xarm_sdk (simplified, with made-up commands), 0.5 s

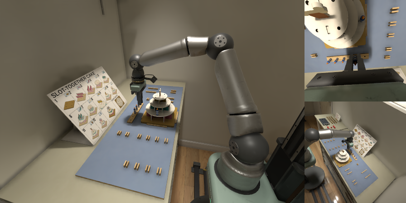R 513 -229 119, 0 0 -100, 3 100 0, 11. Base. Camera 274 419 518, 22 -84 -50, -97 -23 -3
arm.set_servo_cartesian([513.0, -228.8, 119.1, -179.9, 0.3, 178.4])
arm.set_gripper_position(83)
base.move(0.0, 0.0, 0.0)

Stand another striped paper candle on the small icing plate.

arm.set_servo_cartesian([429.5, -242.3, 205.3, -180.3, -0.1, 178.9])
arm.set_gripper_position(8)
